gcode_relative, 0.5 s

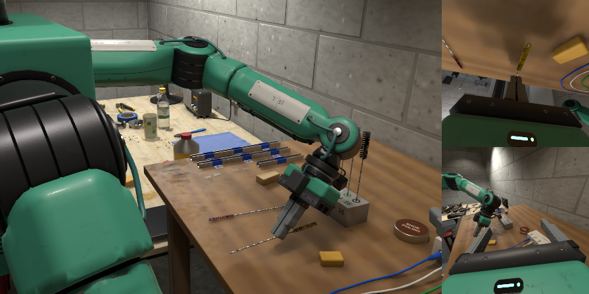R 555 -421 214, 56 83 -7, 83 -55 13, 110. L 477 -126 49, -61 4 -79, -7 -100 0, 2. Camera 18 -623 488, 51 78 -38, 84 -54 1

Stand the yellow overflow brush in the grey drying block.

T2 G91 G1 X44.0 Y29.4 Z98.0 A-1.6 B-13.9 C-0.5 S0.0
